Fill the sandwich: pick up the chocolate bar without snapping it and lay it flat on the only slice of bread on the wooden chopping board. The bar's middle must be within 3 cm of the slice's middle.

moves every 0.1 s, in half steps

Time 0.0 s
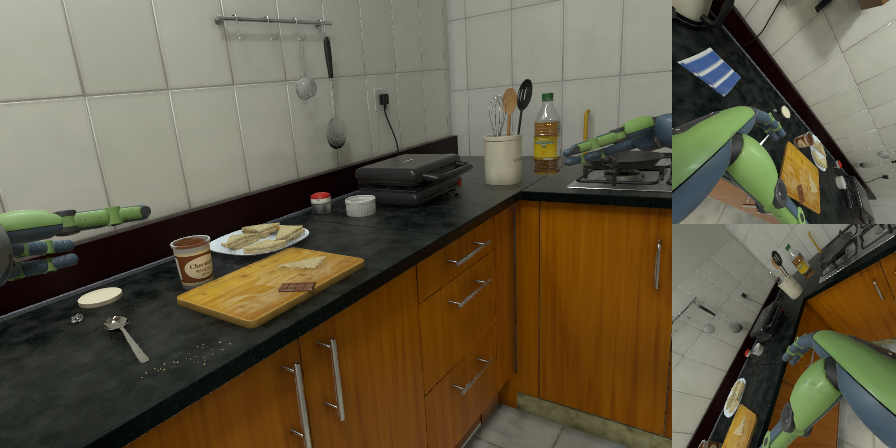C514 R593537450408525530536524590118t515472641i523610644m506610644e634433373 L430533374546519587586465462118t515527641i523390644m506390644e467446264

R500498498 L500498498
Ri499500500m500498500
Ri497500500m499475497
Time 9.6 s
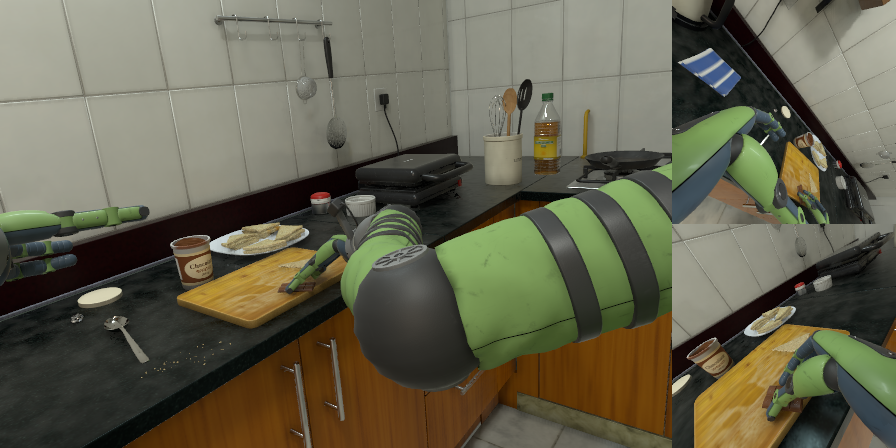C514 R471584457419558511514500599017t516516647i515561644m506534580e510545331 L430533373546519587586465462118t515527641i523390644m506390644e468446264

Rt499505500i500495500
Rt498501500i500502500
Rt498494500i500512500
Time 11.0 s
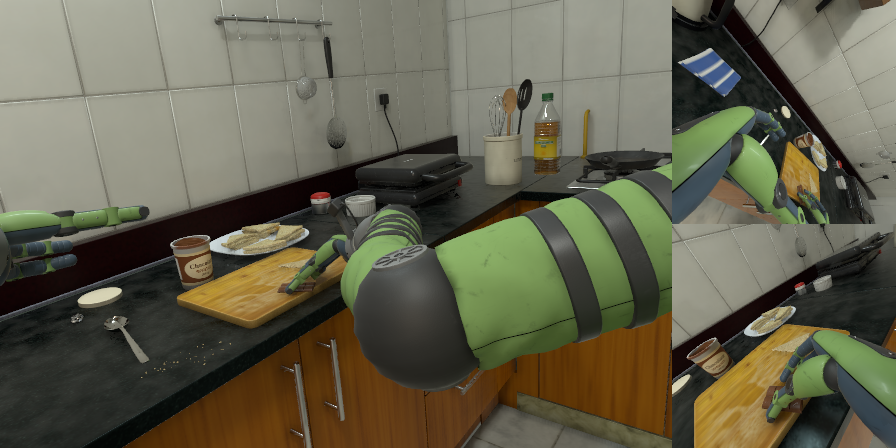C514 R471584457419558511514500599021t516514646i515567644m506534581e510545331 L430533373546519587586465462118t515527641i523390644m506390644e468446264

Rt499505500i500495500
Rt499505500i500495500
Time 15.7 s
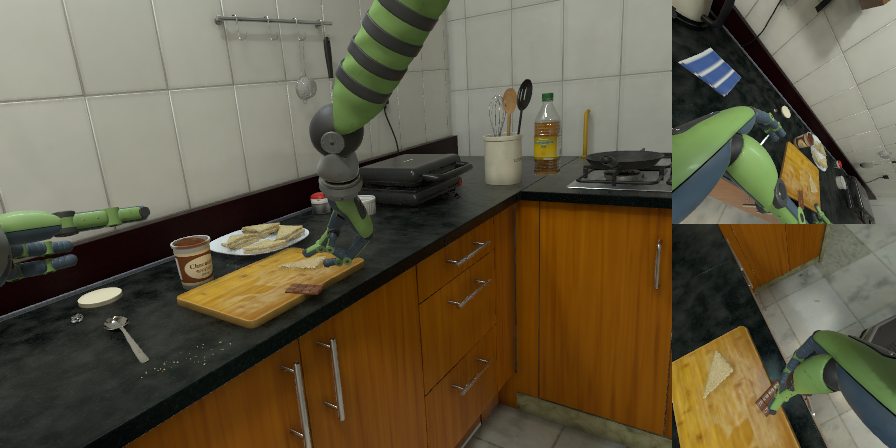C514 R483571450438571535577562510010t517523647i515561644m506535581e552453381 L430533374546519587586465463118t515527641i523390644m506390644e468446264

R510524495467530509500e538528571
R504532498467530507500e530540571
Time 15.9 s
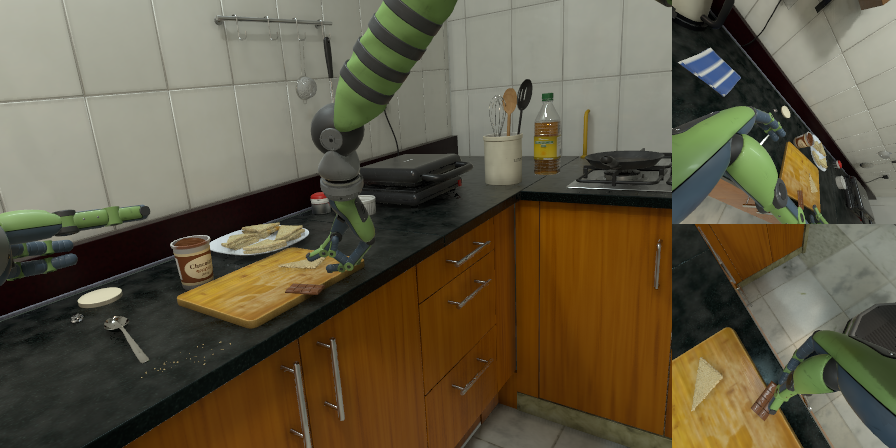C514 R484573450440572534576565497010t517523647i515561644m506535581e556454387 L430533374546519587586465463118t515527641i523390644m506390644e468446264

R500536500467530507500e524548570
R496540504467530507500t499497498m499499502e522556570
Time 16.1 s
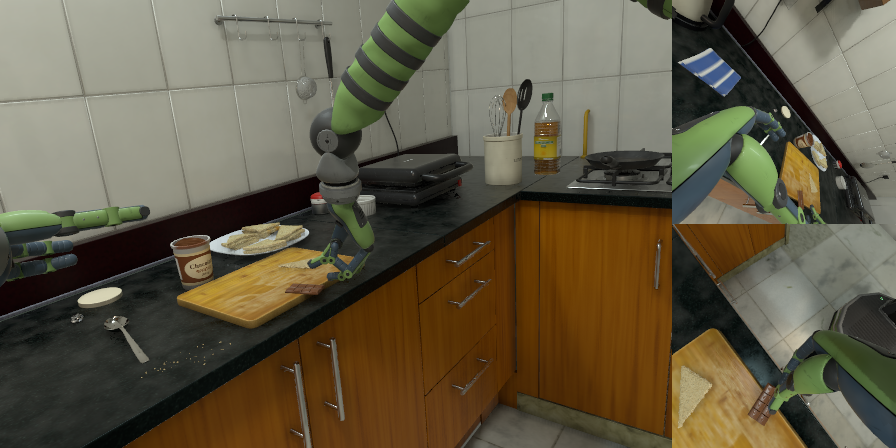C514 R484577450442574532574565484010t517523647i515561644m506535581e558458392 L430533374546519587586465463118t515527641i523390644m506390644e468446264

R494538503471528508500e521556564
R494538503475524508500t499497498e517556558
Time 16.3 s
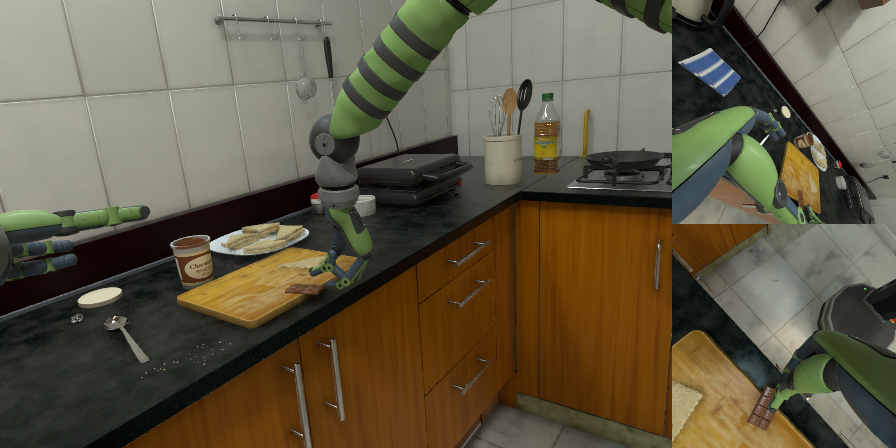C514 R483581450443576531571565472007t517525647i516561644m506534582e560463398 L430533374546519587586465463118t515527641i523390644m506390644e468446264

R496532504484516505500e513546541
R498528502e506536529
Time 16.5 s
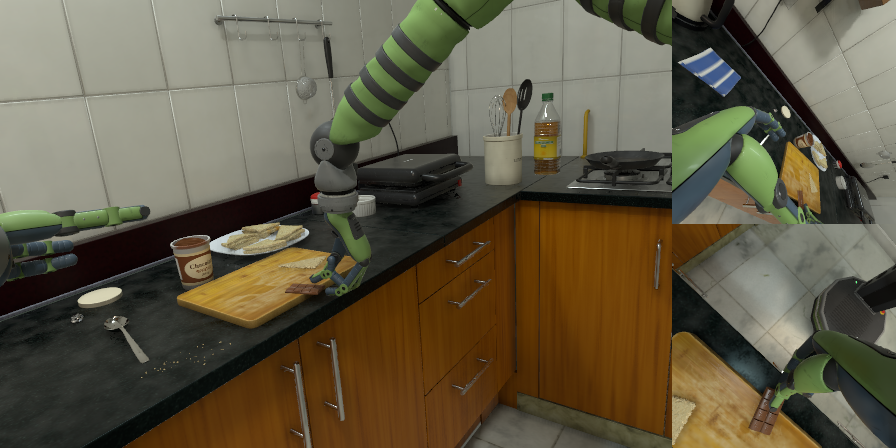C514 R483584450443577530568564465006t517526646i516561644m505534582e561467402 L430533374546519587586465463118t515527641i523390644m506390644e468446264

R498516500e504524518
R498508500t498494499e505516514
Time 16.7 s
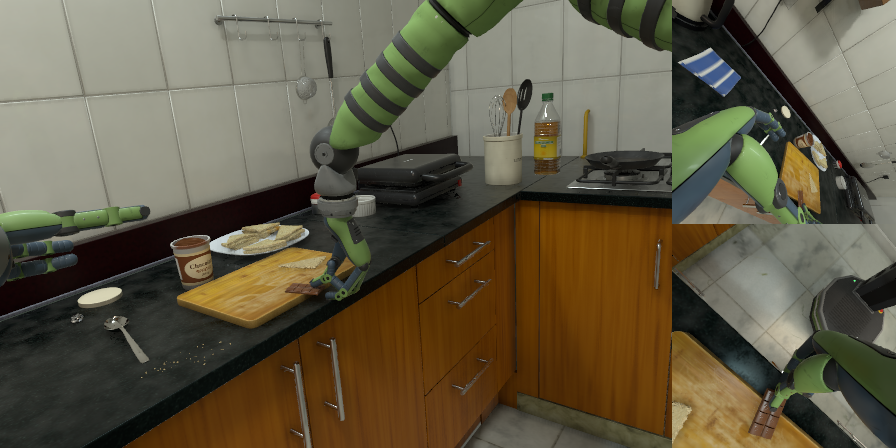C514 R483585450443577530568564465006t517526646i516561644m505534582e562469404 L430533374546519587586465463118t515527641i523390644m506390644e468446264

Rm501500500
hold
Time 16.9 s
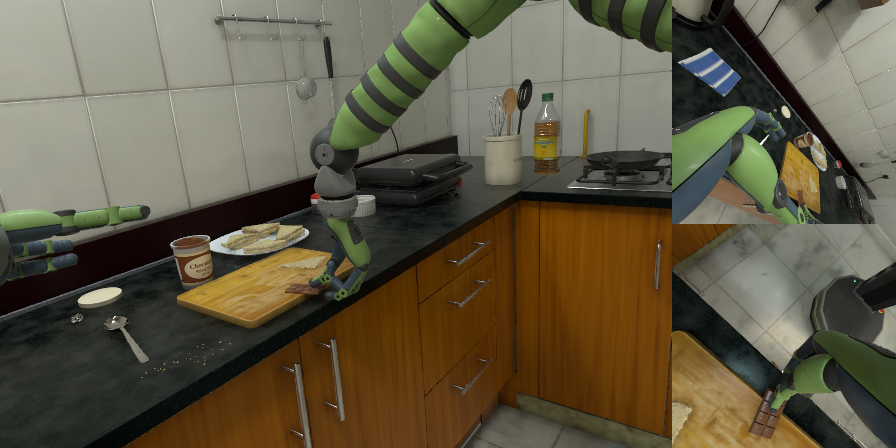C514 R483585451443577530568564465007t517524647i516560644m506534582e562469405 L430533374546519587586465462118t515527641i523390644m506390644e468446264

hold
R496500498i499501500
R492500499e499512506
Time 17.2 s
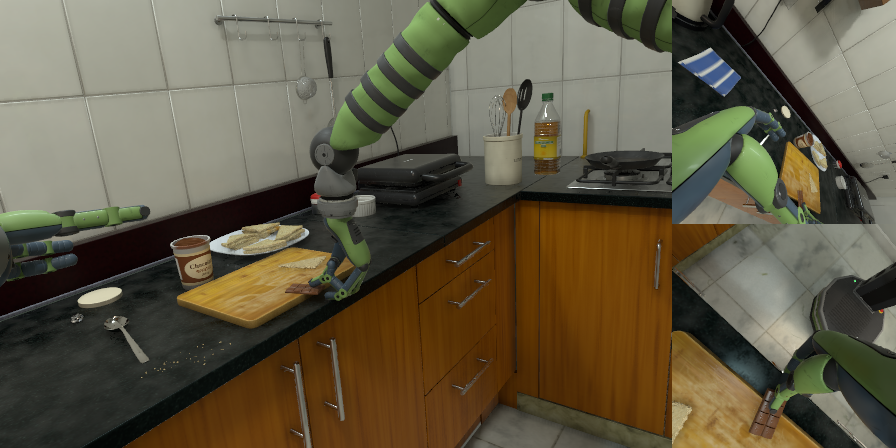C514 R483585451443577530568564465007t517524647i515560643m506534582e562470405 L430533374546519587586465463118t515527641i523390644m506390644e467446264

R486500501e499518510
R486500505e499524514
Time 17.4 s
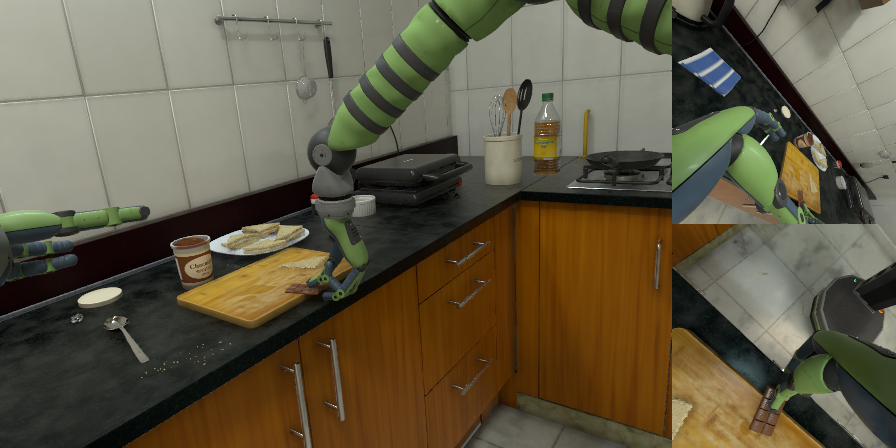C514 R481585451443577530568564465007t517524647i515560643m506534582e562471406 L430533374546519587586465463118t515527641i523390644m506390644e467446264

R483498509i500502501e497524512
R481500508m500500501e495526512
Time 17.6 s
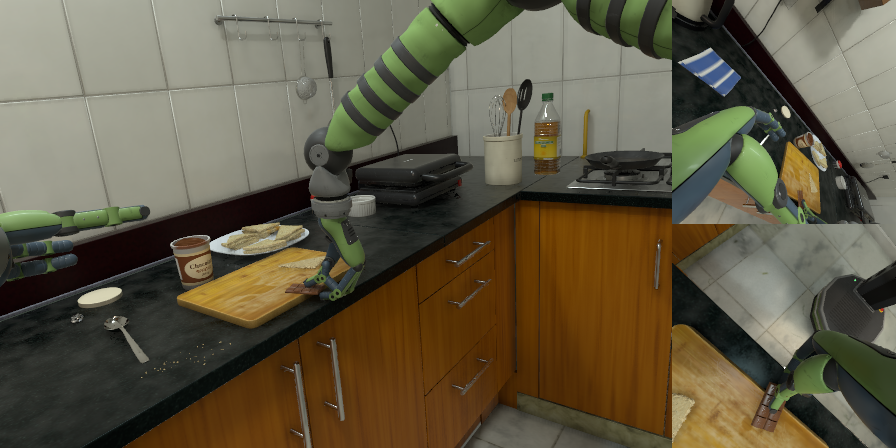C514 R480585451443577530568564465007t517524647i515560643m506534582e562473407 L430533374546519587586465463118t515527641i523390644m506390644e468446264

R483500507e495524512
R487500507e497520510
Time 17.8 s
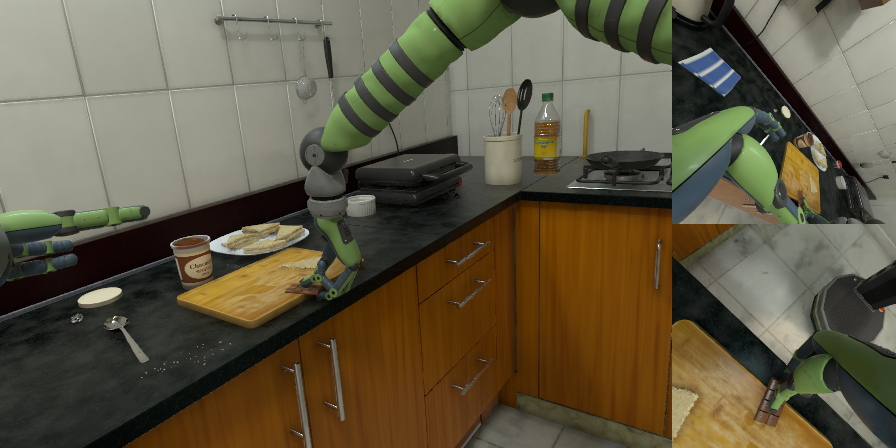C514 R478585452443577530568564465008t517524647i515560644m506534583e562474408 L430533374546519587586465463118t515527641i523390644m506390644e468446264

Rt499496498e499514508
hold
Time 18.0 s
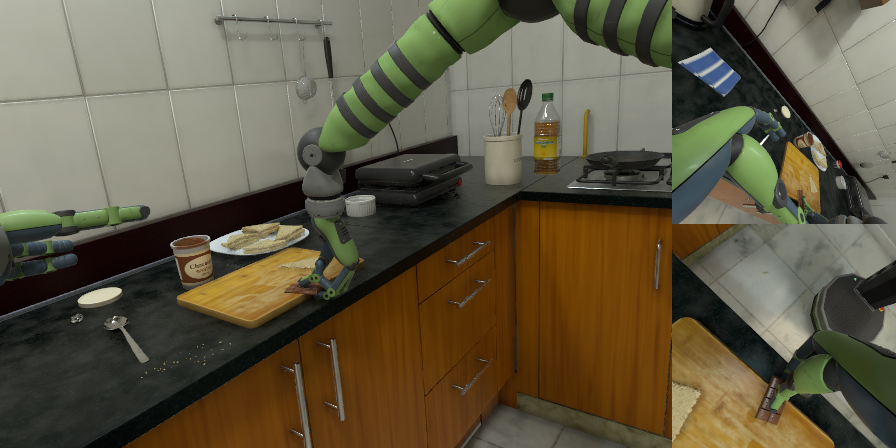C514 R478585453443577530568564465007t517524647i515560644m506534583e562475408 L430533374546519587586465463118t515527641i523390644m506390644e468446264

R498500500i500502501
Rt499499499i500499501
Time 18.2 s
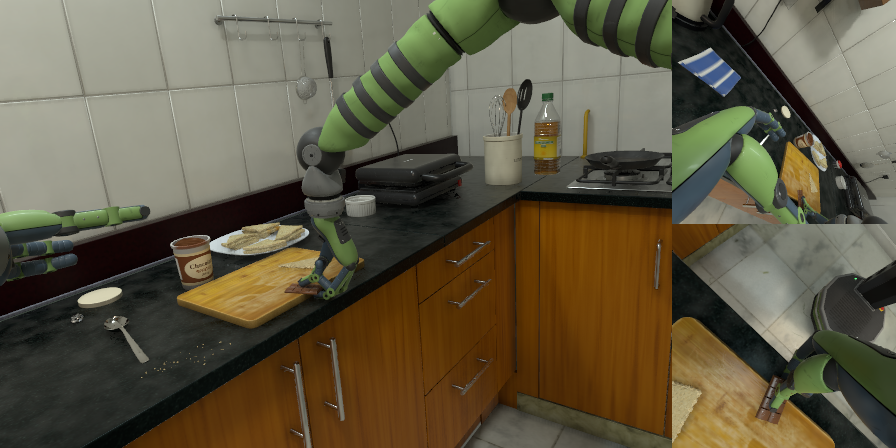C514 R477585453443577530568564465006t517526646i515560644m506534583e562476408 L430533374546519587586465463118t515527641i523390644m506390644e467446264

Ri500495500m500500499
hold
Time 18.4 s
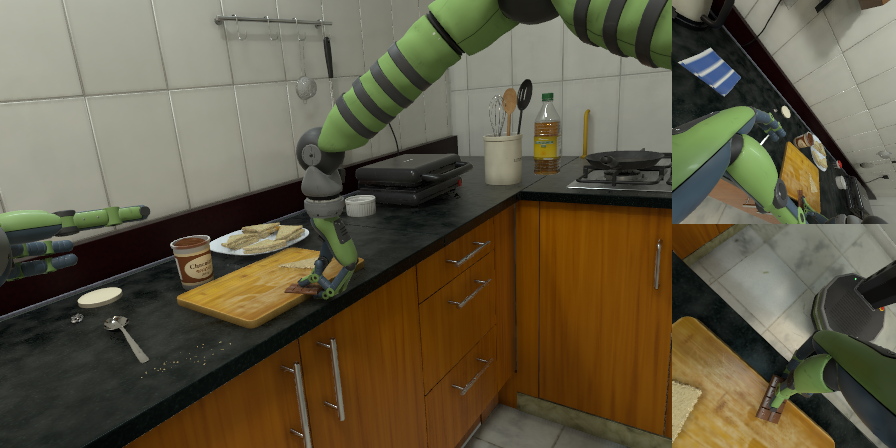C514 R477585453443577530568564465005t517526646i515559644m506534583e562476408 L430533374546519587586465463118t515527641i523390644m506390644e467446264

Rt499501499i500498499
Rt498504499i500497498m500500497
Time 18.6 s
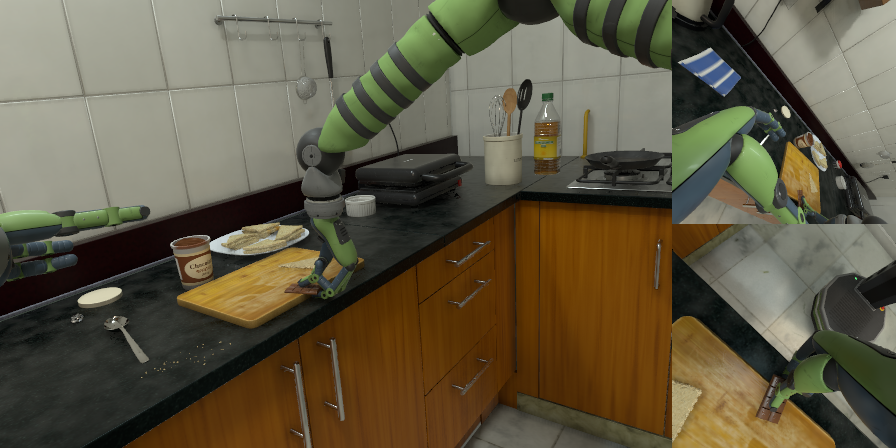C514 R477585453443577530568564465004t517527646i515558644m506534582e562476408 L430533374546519587586465463118t515527641i523390644m506390644e467446264

Rm500500496
R502498498500500502500i500497499
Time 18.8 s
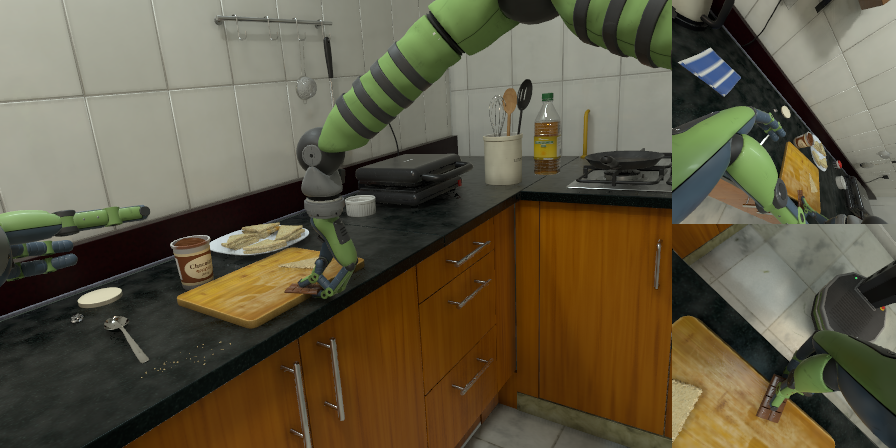C514 R477585453443576530568564465003t516528646i515558643m506534580e562476408 L430533374546519587586465463118t515527641i523390644m506390644e467446264

R504496498503500506500t499503500m500500496
R504494496505500512500m500500496
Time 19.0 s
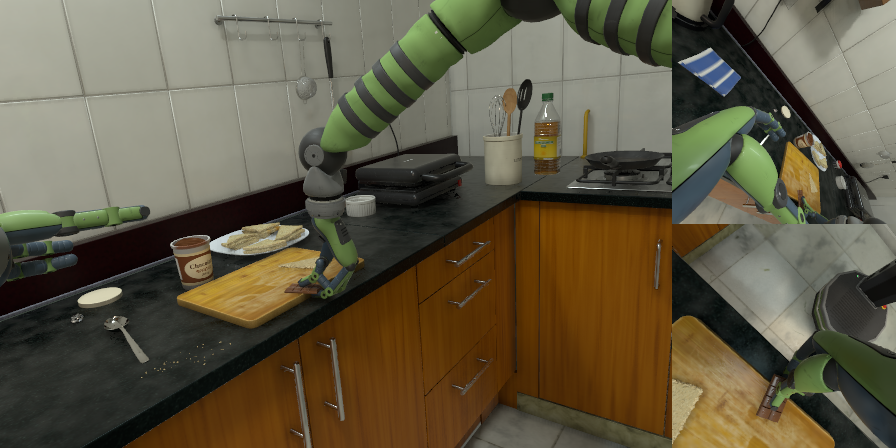C514 R477585453441575531566566465003t516528646i515557643m506535579e563475409 L430533374546519587586465463118t515527641i523390644m506390644e467446264

R506492497509500517500
R506488497510500521500t499503500i500497499m501500496
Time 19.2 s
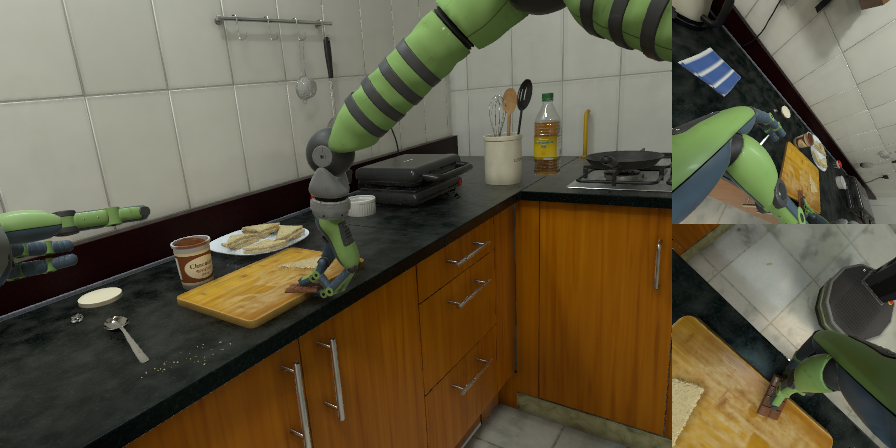C514 R477584453437571533563571467001t516529646i515556643m506535578e565473408 L430533374546519587586465462118t515527641i523390644m506390644e467446264

R504486496512500523500t499503500i500498500
R502484498512500523500i500498500m500500496
